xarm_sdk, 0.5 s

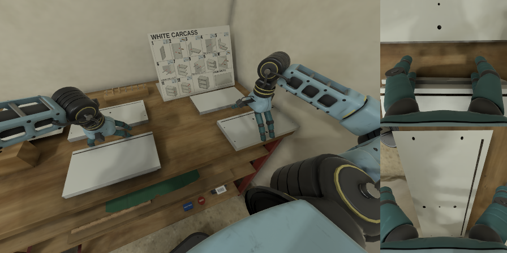R 313 -471 42, 0 0 -100, 97 -24 0, 112, tips 19 -93 114, 19 93 114, -19 93 114, -19 -93 114. L 564 -5 27, 36 -9 -93, -26 -97 0, 112, tips 19 66 131, 19 -66 131, -19 -66 131, -19 66 131. Base. Head -35 46. Camera 119 -48 439, 57 -40 -72, -57 -82 0
right.set_servo_cartesian([312.7, -470.6, 42.2, 180.0, -0.1, 76.1])
right.set_gripper_position(850)
right.move_thumb(18.8, -93.0, 114.1)
right.move_index(18.6, 93.2, 113.8)
right.move_middle(-18.6, 93.1, 114.0)
right.move_ring(-18.6, -93.0, 114.0)
left.set_servo_cartesian([563.8, -4.8, 27.2, -179.7, -21.9, -15.1])
left.set_gripper_position(850)
left.move_thumb(18.6, 66.1, 131.0)
left.move_index(18.6, -66.1, 131.0)
left.move_middle(-18.6, -65.9, 131.1)
left.move_ring(-18.6, 66.2, 130.9)
base.move(0.0, 0.0, 0.0)
head.move(-35.0, 46.2)

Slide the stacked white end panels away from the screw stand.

right.set_servo_cartesian([312.7, -470.4, 42.3, 179.9, 0.0, 76.1])
right.move_thumb(18.8, -92.8, 113.6)
right.move_index(18.6, 93.1, 113.8)
right.move_middle(-18.6, 93.4, 113.7)
right.move_ring(-18.6, -93.7, 113.5)
left.set_servo_cartesian([537.6, 13.6, 28.6, -179.7, -21.9, -14.3])
left.move_middle(-18.6, -66.1, 131.0)
left.move_ring(-18.6, 65.1, 131.8)
base.move(0.0, 0.1, 0.0)
